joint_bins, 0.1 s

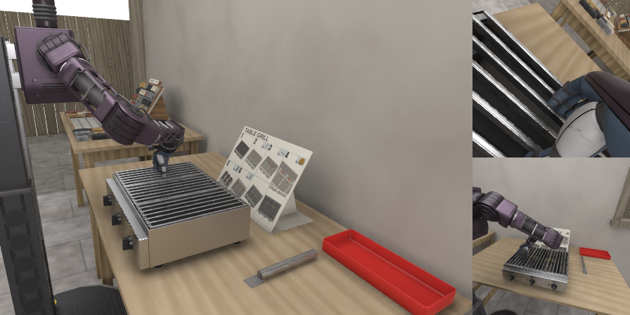R joints 30 56 -61 108 86 -54 -59, 349 -139 110, 0 1 -100, -4 100 1, 52, tips 13 8 105, 18 73 106, 3 72 105, -10 75 102, -23 77 91. Torso joints 815. Base. Camera 3 -1243 537, 49 81 -31, 86 -51 3

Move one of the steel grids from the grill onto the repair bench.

128 128 128 128 128 128 128 116 127 107 132 128 136 129 128 128 129 128 124 128 128 124 129 128 128 128 128
